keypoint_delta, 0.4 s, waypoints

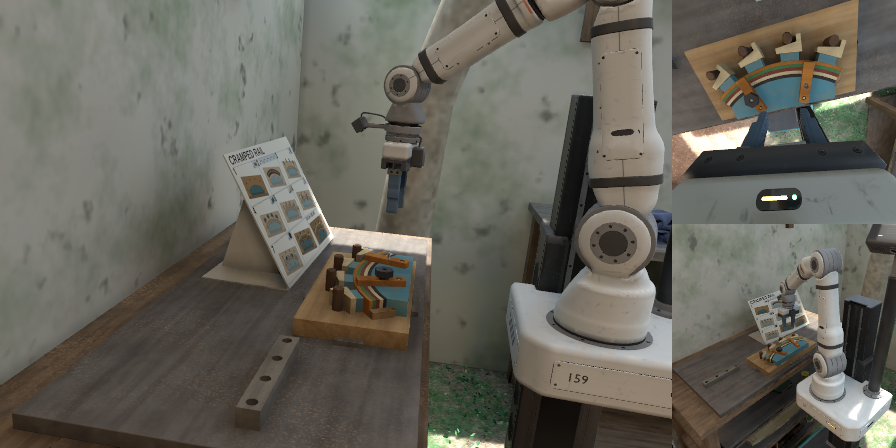R 132 232 1089, 0 100 0, 31 0 95, 45. Base. Camera 457, 2 25 97, 100 -7 0

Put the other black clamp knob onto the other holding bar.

R500500501500500500500500500 B421500506
